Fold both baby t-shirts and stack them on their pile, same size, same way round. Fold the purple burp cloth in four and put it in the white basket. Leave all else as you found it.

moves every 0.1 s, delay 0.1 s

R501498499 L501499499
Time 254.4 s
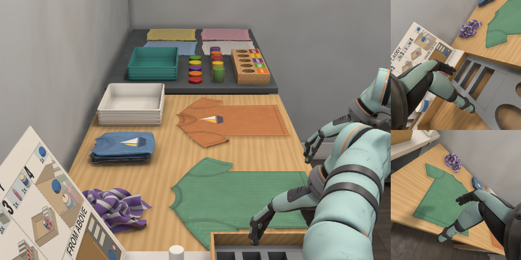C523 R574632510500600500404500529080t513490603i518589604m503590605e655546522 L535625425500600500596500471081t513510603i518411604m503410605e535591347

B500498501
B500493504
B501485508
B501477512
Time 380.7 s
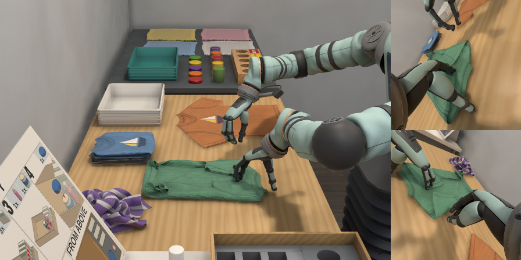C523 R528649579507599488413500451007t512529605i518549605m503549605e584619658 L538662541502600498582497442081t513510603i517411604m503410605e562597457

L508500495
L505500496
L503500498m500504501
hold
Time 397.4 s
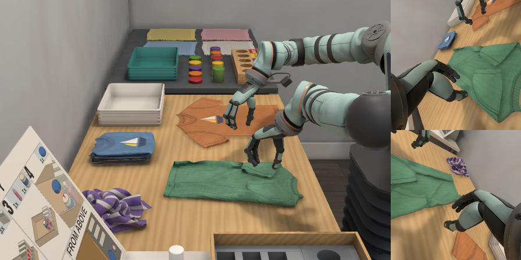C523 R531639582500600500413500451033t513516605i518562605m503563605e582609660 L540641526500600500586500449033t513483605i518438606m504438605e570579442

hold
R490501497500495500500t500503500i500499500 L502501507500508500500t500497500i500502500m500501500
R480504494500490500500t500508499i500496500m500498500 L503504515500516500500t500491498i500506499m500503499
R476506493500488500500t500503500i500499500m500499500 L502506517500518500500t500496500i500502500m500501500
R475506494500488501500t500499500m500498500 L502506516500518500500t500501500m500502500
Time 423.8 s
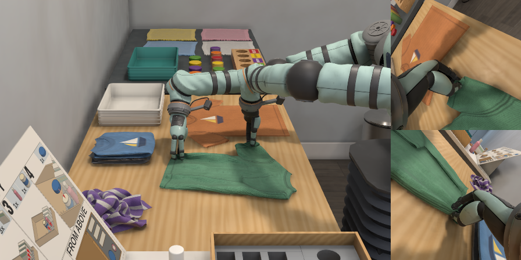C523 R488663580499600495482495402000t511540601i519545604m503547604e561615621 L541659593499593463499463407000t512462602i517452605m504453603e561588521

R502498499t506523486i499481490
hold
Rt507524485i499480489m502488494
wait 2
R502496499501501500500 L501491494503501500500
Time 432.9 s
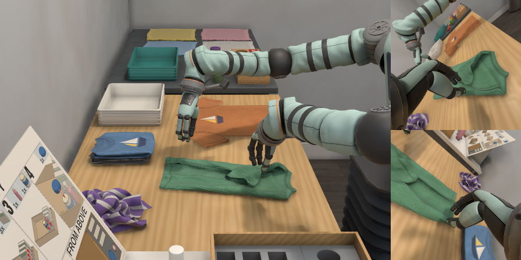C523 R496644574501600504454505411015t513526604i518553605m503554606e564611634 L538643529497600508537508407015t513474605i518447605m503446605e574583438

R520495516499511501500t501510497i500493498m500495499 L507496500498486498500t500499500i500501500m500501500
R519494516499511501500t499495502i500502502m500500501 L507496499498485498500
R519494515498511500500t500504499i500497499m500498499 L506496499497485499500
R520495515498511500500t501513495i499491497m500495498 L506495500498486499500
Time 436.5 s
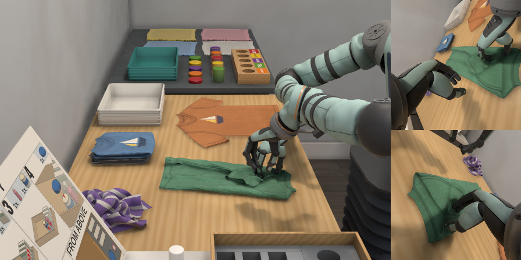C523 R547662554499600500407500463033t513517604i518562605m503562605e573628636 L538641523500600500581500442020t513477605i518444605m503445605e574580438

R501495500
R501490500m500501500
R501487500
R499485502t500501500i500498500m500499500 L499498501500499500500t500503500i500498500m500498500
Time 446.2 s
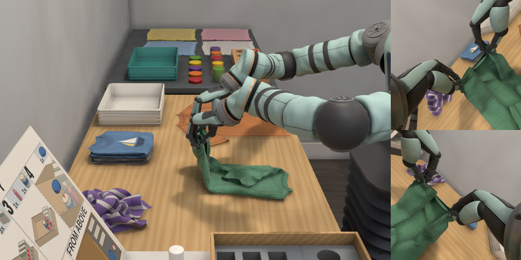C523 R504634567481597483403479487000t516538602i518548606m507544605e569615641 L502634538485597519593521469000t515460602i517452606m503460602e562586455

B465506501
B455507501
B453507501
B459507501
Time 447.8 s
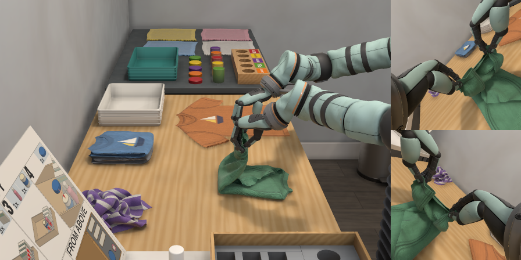C523 R530634562482597483403479487000t516538602i518548606m507544605e595615637 L528635533485597520593521469000t515460602i517451606m503460602e588586451

R509503498500500503500 L509503498501500503500
R515509497499501507500 L514509497502501506500
R518511496499501508500 L516511496503501507500
R518511496499501508500 L516511496503501507500
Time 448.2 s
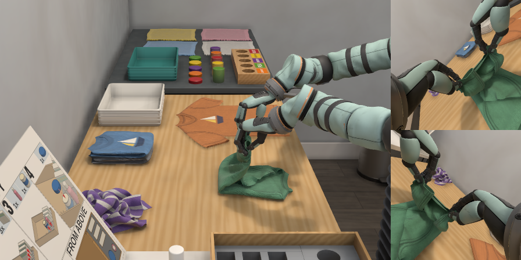C523 R533637561477596483404474488000t516538602i518548606m507544605e597618638 L531637533480596521592525469000t515460602i517451606m503460602e590589448

R517511496499501508500 L516511496502501507500
R517512496499501507500 L516511497502501507500
R516512497499501507500 L516512497503501508500
R516513498499501508500 L515513497503501508500
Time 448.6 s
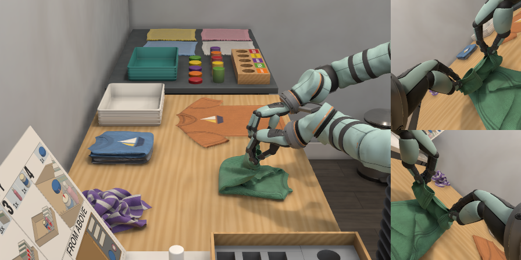C523 R540642559466592482408463489000t516538602i518548606m507544605e602626639 L537642531471592525588536469000t515460602i517451606m503460602e593598443

R516513497499501508500 L515513497502501507500
R515513497500500507500 L515514497502501507500
R515514498500501507500e512512501 L514514497503501507500e512520494
R515514497499501508500 L514513498503501507500
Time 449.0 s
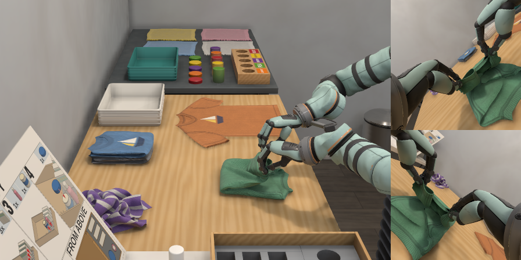C523 R546648558455587481412453491000t516538602i518548606m507544605e609634639 L543648530461587529583547469000t515460602i517451606m503460602e599608439

R514512497499500508500 L514512498502500507500
R513511498499500507500 L513511498502500507500
R512510499499500506500 L512510498503500506500
R511510499499500506500 L511510498503500506500
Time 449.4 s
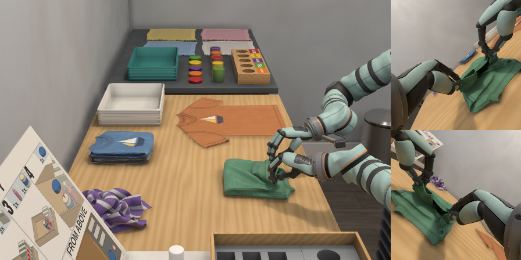C523 R552654557445581481418443492000t516538602i518548606m507544605e615639639 L548654529452582532577557471000t515460602i517451606m503460602e605617437

R509507499500500505500 L509507499502500505500
R507505500500500504500 L507505500501500503500
R505504500 L505504500500500502500
R505504500500500502500 L505504499500500502500
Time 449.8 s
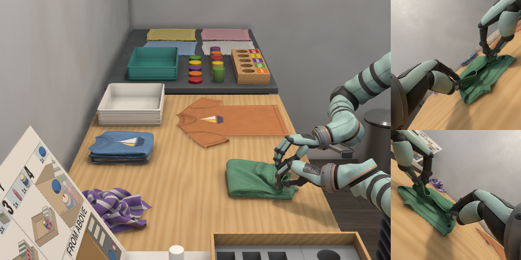C523 R555657556439577480423437492000t516538602i518548606m507544605e619643639 L552658528447577535573563473000t515460602i517451606m503460602e609623436

hold
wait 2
R501499500
hold
hold
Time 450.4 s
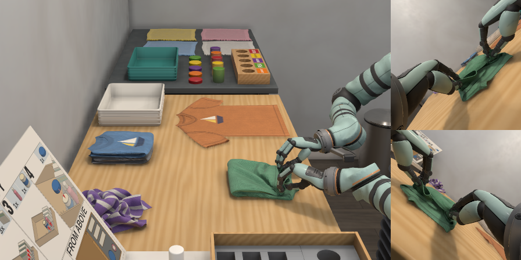C523 R556659556438576480424436492000t516538602i518548606m507544605e620644639 L553659528445576535572564473000t515460602i517452606m503460602e611625436

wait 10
Li499526487
B495500500
B482500500
R503497500 B467500500
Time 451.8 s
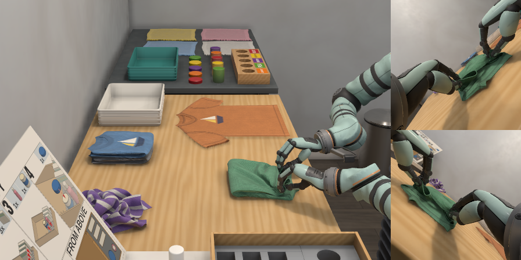C523 R557660556438576480423436492000t516538602i518548606m507544605e621644639 L553659528446576535572564473000t515460602i517451606m503460602e611625436

B456500500
B454500500
B460500500
B474500500
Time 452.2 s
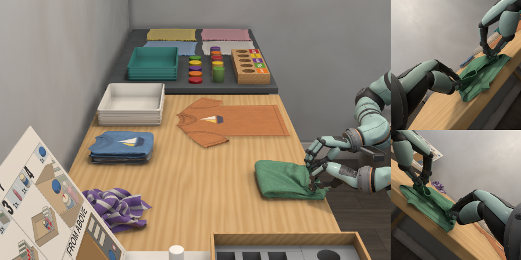C523 R578658556437575480424435492000t516538602i518548606m507544605e638644639 L574658528445576535571565473000t515460602i517451606m503460602e629625435

hold
hold
hold
hold
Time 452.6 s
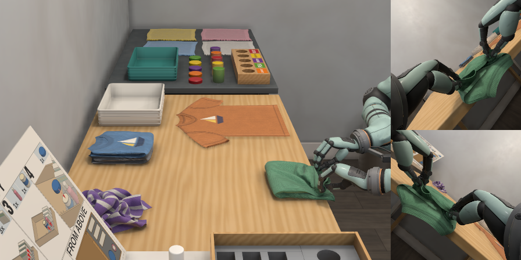C523 R580660556438576480423436492000t516538602i518548606m507544605e644644639 L576659528446576535572564473000t515460602i517451606m503460602e635625436

hold
hold
hold
hold
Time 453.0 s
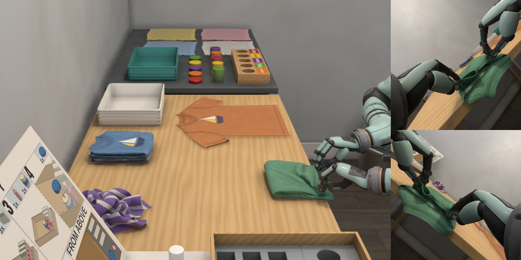C523 R581659556438576480424436492000t516538602i518548606m507544605e644644639 L577659528445576535572564473000t515460602i517451606m503460602e635625435

hold
hold
hold
hold
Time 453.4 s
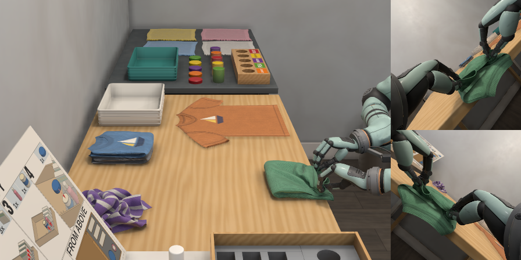C523 R580659556438576480424436492000t516538602i518548606m507544605e644644639 L577659528445576535572564473000t515460602i517451606m503460602e635625435

hold
R502499500500499501500 L504499500500499501500
R504500501 L507500499
R505500501500499501500 L509500499501499501500
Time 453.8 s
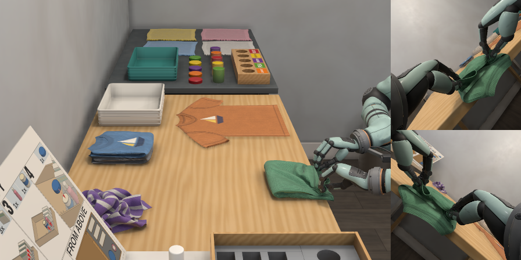C523 R581659556438575480424435492000t516538602i518548606m507544605e644644639 L578659528444576535572565473000t515460602i517451606m503460602e635625435

R505500500499498502500 L509500500501498502500
R505500500499498502500 L509500500501498502500
R504500501500499502500 L508500500
R503499501500499501500 L505499500500499501500
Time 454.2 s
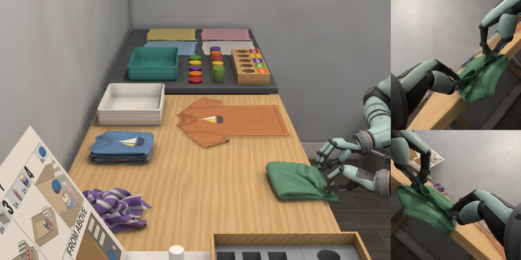C523 R583660556436574478426433491000t516538602i518548606m507544605e646644641 L581659527442574534571566476000t515460602i517451606m503460602e638628435

R501499500
hold
L501499500
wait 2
R501498500t501525486i498476488m497490494 L500498500t502477486i499524488m501504497
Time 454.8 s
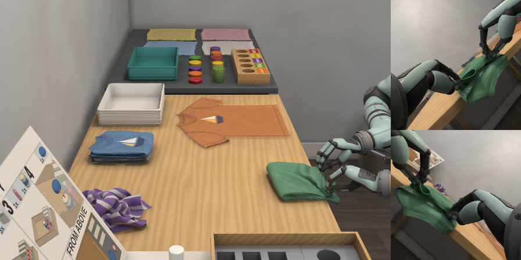C523 R583660556436574477426433490000t516538602i518548606m507544605e646643641 L582660527441574534571567477000t515460602i517451606m503460602e639629435

R500497500t499513494i499485494m497494496 Lt500489495i499515494m501500500
R499497500t498495501i500499499m499505500 L500497501t498508501i500501498m500491502
R499497500t498492502m501506501 L499497501t498510503i501500500m500492503
R499497500t498485502i498506499m501512501 L499497501t497517503i501494500m501486503
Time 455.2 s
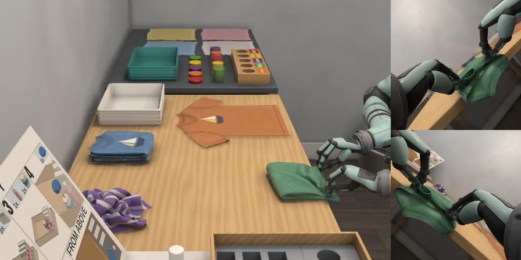C523 R583659556436574477426433490000t515538602i519548606m503544604e646643641 L582659528441574534571567477000t515461602i517451606m503458603e639629435

Rt498490502i499503500m500505501 Li501497500m501493502
R500497500t499491500i499507500m500507500 L500497500t499510500i500493499m501492500
R500497500t500493500i500507500m499506500 L500497500t500507500i500493500m500494500
R502499500 L502498500t501504500i500494500
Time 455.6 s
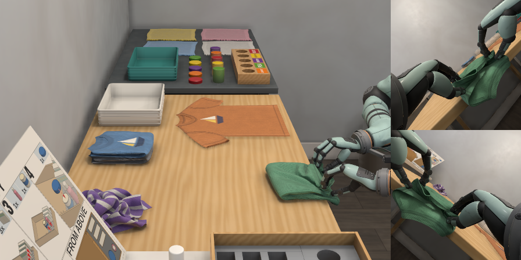C523 R582659556436574477426433490015t512525605i518552605m504553605e645643641 L581659528441574534571567477017t512476605i518447605m504446606e638629435

R505500500 L505499500
R510497501t500499500 L510498499
R514495502 L514495497e503498495
R515492503 L514492496
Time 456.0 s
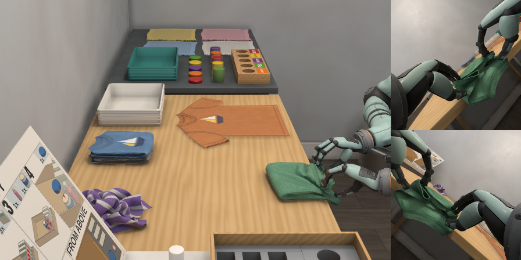C523 R584659556436574477426433490025t512520604i518558605m503558605e646644641 L583659527441574534571567477026t513480605i518441605m504441606e639629435

R513492503500500501500t500497500i500503500m500503500e504499504 L513492497500500501500t500502500i500498500m500498500
R513499502499498504500t500492500i500508500m500508500e505498506 L514498499501498504500t500507500i500493500m500493500
R515506499499497507500t500487500i500513500m500513500e508500506 L517506502502497507500t500513500i500487500m500487499
R516509498499496509500t500485500i500514500m500514500 L519509504503496508500t500515500i500485500m500485499
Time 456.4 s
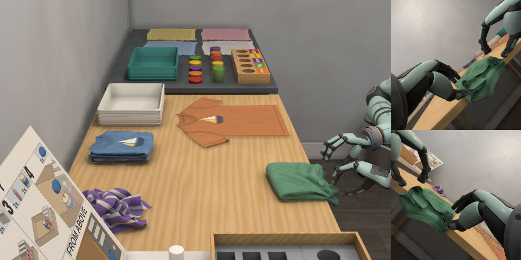C523 R590657557435572476428431490031t512518604i518561605m503561605e649644644 L589657526439572534569569478031t513482605i518439605m504439606e642630433

R516508498498495509500i500510500 L518508504503496508500
R510505499 L511505502501497506500m500495500
R503501500 L504501501
hold
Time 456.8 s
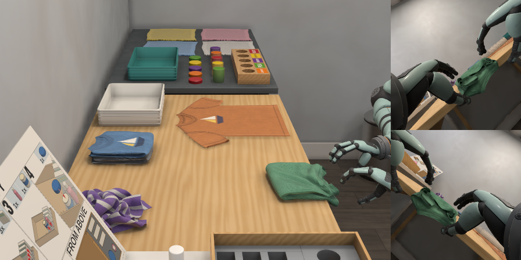C523 R595660556428564471437423487058t512504605i518575605m503575605e653645646 L595660527430564532562577484059t513496605i518425605m504425605e649639436

R501499500
hold
hold
hold
